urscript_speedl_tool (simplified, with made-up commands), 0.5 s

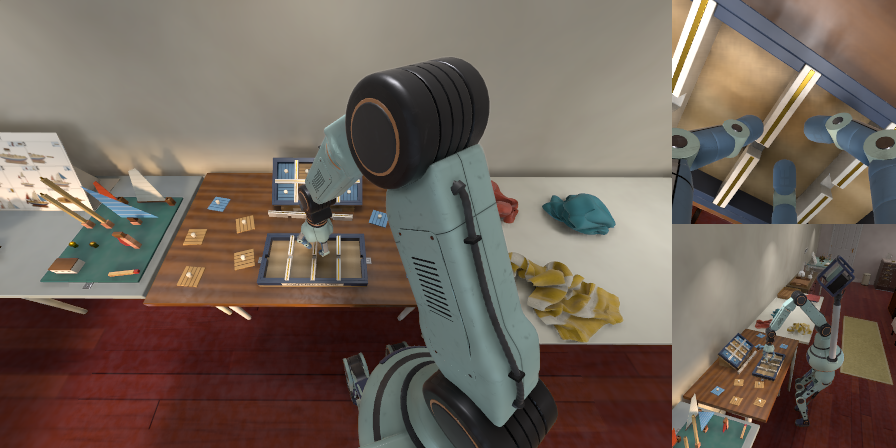R -63 656 377, -7 100 2, 100 7 4, 34, tips 0 -26 146, 21 13 146, -21 13 146. Base. Camera 713, 0 82 58, 100 0 0

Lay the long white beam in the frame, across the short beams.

speedl(in_tool([0.066, 0.069, -0.033, -0.05, 0.07, -0.65]), a=5)
rq_move(232)
set_thumb([0.000, 0.020, -0.001])
set_index([-0.016, -0.010, 0.000])
set_middle([0.016, -0.010, -0.001])
set_base([0.000, 0.000, 0.000])
